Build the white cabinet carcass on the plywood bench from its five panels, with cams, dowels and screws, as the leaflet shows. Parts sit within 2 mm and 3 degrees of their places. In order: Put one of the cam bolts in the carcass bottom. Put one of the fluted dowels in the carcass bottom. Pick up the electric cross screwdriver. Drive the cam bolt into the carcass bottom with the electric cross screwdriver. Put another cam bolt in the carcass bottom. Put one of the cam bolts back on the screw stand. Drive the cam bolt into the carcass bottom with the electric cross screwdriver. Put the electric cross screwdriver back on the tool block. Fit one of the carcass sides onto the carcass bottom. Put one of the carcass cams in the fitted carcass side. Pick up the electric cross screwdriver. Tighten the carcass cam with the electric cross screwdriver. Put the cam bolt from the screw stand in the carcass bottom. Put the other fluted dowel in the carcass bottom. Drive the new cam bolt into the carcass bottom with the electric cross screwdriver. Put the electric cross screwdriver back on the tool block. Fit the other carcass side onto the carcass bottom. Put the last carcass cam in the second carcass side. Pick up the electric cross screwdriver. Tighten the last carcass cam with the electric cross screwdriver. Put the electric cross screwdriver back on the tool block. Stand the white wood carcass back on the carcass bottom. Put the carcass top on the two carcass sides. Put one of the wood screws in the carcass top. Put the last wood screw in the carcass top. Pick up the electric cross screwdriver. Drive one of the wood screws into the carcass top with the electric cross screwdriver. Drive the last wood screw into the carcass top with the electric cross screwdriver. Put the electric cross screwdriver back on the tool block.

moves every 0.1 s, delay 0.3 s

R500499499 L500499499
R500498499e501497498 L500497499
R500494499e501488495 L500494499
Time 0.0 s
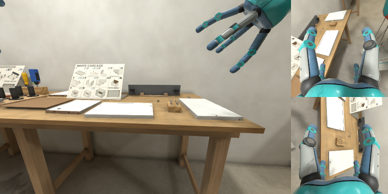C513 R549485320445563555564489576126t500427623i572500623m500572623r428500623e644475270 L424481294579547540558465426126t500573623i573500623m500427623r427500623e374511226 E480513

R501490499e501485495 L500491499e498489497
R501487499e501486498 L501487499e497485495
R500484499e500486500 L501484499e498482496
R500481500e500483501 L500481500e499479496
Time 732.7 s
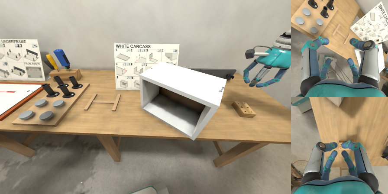C541 R609556330500600500576500565020t500484623i516500623m500517623r483500623e641470274 L409511302509582557512442581070t500541623i542500623m500458623r459500623e364446215 E485542

R541524518500502499500e489523514
R536527516
R528528512
R518525506
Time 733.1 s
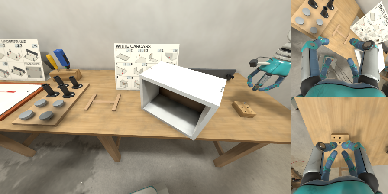C541 R627567339500600500577500564020t500484623i516500623m500517623r483500623e639478276 L409511302509582557512442581070t500541623i542500623m500458623r459500623e364446215 E485542

R508520502
R502510500500501499500
hold
hold
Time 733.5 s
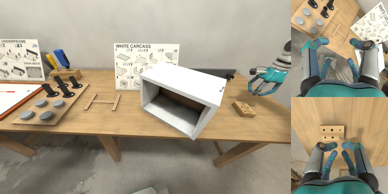C541 R639579345499600500578501563020t500484623i516500623m500517623r483500623e633490282 L409511302509582557512442581070t500541623i542500623m500458623r459500623e364446215 E485542

hold
R501503500500499500500
R501509500
R500514500501499500500
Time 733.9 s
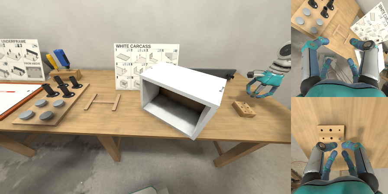C541 R640582345500600500578500562020t500484623i516500623m500517623r483500623e631492283 L409511302509582557512442581070t500541623i542500623m500458623r459500623e364446215 E485542

R500516499501499500500
R500513499
R500508500
R500503500
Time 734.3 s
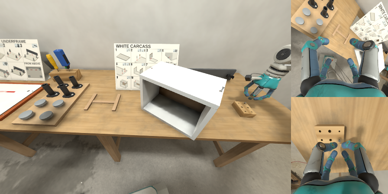C541 R640587345500600500577500563020t500484623i516500623m500517623r483500623e629495283 L409511302509582557512442581070t500541623i542500623m500458623r459500623e364446215 E485542

hold
hold
R501501499
R500505499
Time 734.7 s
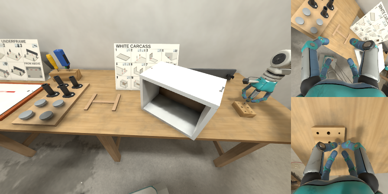C541 R640591345500600501577500564020t500484623i516500623m500517623r483500623e627499284 L409511302509582557512442581070t500541623i542500623m500458623r459500623e364446215 E485542

R499509499
R500512499
R501510499
R500508499
R500505499
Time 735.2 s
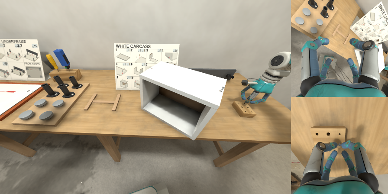C541 R640593345500600500577500564020t500484623i516500623m500517623r483500623e625501285 L409511302509582557512442581070t500541623i542500623m500458623r459500623e364446215 E485542

R500504500
hold
hold
hold
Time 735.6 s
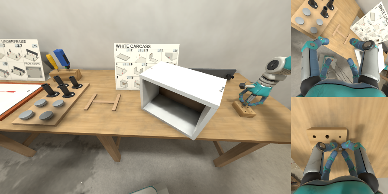C541 R640597345500600501577500564020t500484623i516500623m500517623r483500623e621505286 L409511302509582557512442581070t500541623i542500623m500458623r459500623e364446215 E485542

R499500500
R498499501
hold
hold
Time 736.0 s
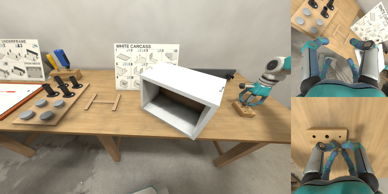C541 R640597345500600500577500563020t500484623i516500623m500517623r483500623e621505287 L409511302509582557512442581070t500541623i542500623m500458623r459500623e364446215 E485542

R500499499
hold
Rt500501500i499500500m500499500r502500500
R500499499t500505500i496500500m500496500r505500500
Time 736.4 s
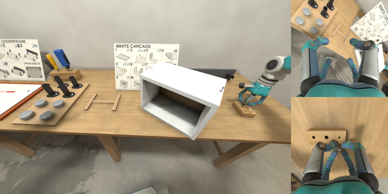C541 R639597345500600500577500564020t500483623i516500623m500517623r483500623e621505287 L409511302509582557512442581070t500541623i542500623m500458623r459500623e364446215 E485542

hold
Rt500505500i496500500m500496500r505500500
Rt500505500i496500500m500496500r505500500
Rt500505500i496500500m500496500r505500500
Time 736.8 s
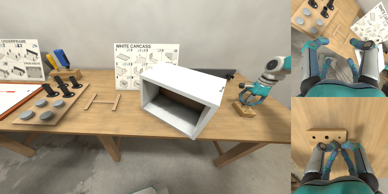C541 R639597345500600501577500563016t500486623i514500623m500515623r485500623e621505287 L409511302509582557512442581070t500541623i542500623m500458623r459500623e364446215 E485542

Rt500505500i496500500m500496500r500500499
Rt500505500i495500500m500495500
Rt500500499i495500500m500500499r498500500
Rt500501499i498500499m500498499r501500500
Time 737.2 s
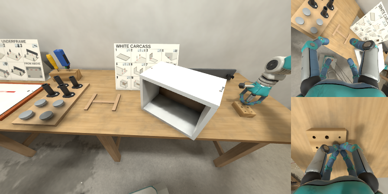C541 R639597345500600501577500564006t500492623i510500623m500511623r490500624e621505287 L409511302509582557512442581070t500541623i542500623m500458623r459500623e364446215 E485542

Rt500505497i495500497m500492496r506500498
Rt500509495i491500494m500488494r511500494
Rt500509495i490500494m500487493r512500494
Ri490500494
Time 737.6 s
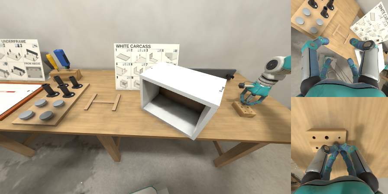C541 R639597345500600501577500564005t500492623i508500623m500511623r488500623e621504286 L409511302509582557512442581070t500541623i542500623m500458623r459500623e364446215 E485542

hold
hold
R500490500t500505498i495500497m500493497r505500497
R500479500
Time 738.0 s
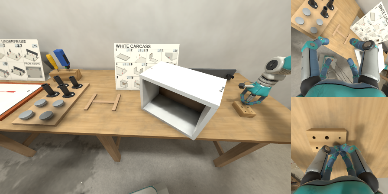C541 R639597345500600501577500564000t500495622i506500622m500508622r492500622e621505286 L409511302509582557512442581070t500541623i542500623m500458623r459500623e364446215 E485542

R500465499
R498455499500499500500
R490455501500496501500i494500497r506500497e519464493
R479460503500492501500m500492496
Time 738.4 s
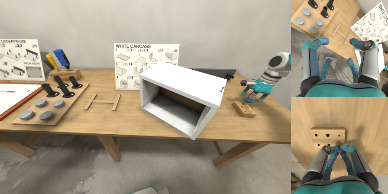C541 R639592345500600501577499564000t500495623i506500622m500508623r492500622e625501285 L409511302509582557512442581070t500541623i542500623m500458623r459500623e364446215 E485542

R466468504499488500500i493500496m500492495
R457475505499485500500
R453477505500483500500
R453477505500482500500m500492496
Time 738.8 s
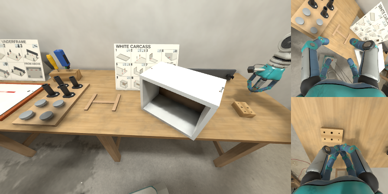C541 R633574346500600501572499570000t500495623i506500622m500508623r492500622e634487282 L409511302509582557512442581070t500541623i542500623m500458623r459500623e364446215 E485542

R453476506500482501500t500506496r507500496
R453476506500483501500
R454476506500483500500i493500496m500491495
R453475506499483500500
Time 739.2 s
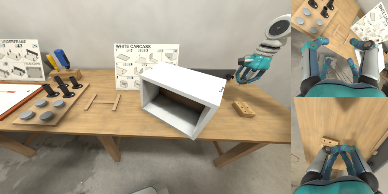C541 R613564348500600500551499586000t500495623i505500622m500508622r492500622e633481284 L409511302509582557512442581070t500541623i542500623m500458623r459500623e364446215 E485542

R453474506499483500500
R454475506500483500500e483495518
R455474506500483500500
R455473506500483501500r507500496
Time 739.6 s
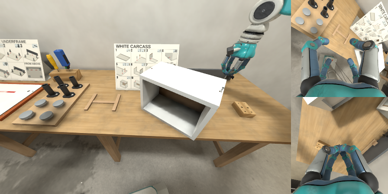C541 R592554351500600500527500596000t500495622i505500622m500508622r492500622e629480289 L409511302509582557512442581070t500541623i542500623m500458623r459500623e364446215 E485542

R455473506500483501500
R454474506500483500500
R453477504500483500500
R453481501500484500500
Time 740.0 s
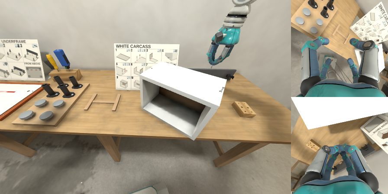C541 R573543353500600500501500600000t500495622i506500622m500508622r492500622e620478297 L409511302509582557512442581070t500541623i542500623m500458623r459500623e364446215 E485542

R451486498500484500500
R449491496500484500500
R449495495500483500500e464499515
R448496495500483500500
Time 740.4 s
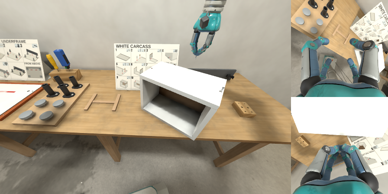C541 R552534354500600500476500597000t500495622i505500622m500508622r492500622e608477305 L409511302509582557512442581070t500541623i542500623m500458623r459500623e364446215 E485542

R448496495501484500500
R450498495501484500500
R459505496500486500500r507500497
R469513497500490500500
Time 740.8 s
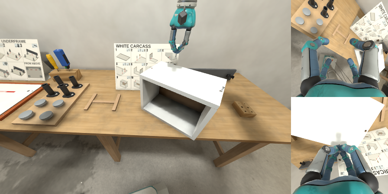C541 R529532352500600500452500588000t500495622i505500622m500508622r492500622e592477312 L409511302509582557512442581070t500541623i542500623m500458623r459500623e364446215 E485542

R483517498500495501500
R494517498500498501500r507500496
R500510499
hold
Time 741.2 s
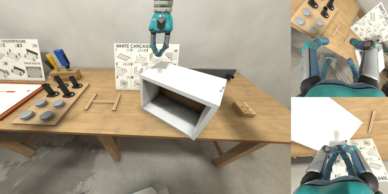C541 R513535351500600500437500578000t500495622i506500622m500508622r492500622e576479314 L409511302509582557512442581070t500541623i542500623m500458623r459500623e364446215 E485542

R500499499501500500500
hold
hold
R499499501
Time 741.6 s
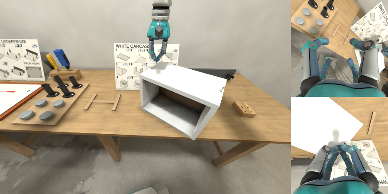C541 R512539351500600500436500577000t500495622i505500622m500508622r492500622e574482314 L409511302509582557512442581070t500541623i542500623m500458623r459500623e364446215 E485542

R496501502
R493502503
R492503505499500500500
R493504504499500501500
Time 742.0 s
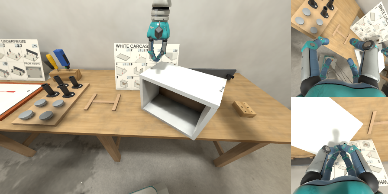C541 R511540351500600500436500577000t500495622i505500622m500508622r492500622e574482314 L409511302509582557512442581070t500541623i542500623m500458623r459500623e364446215 E485542

R494504503
R497503501
R499501500
R501500499
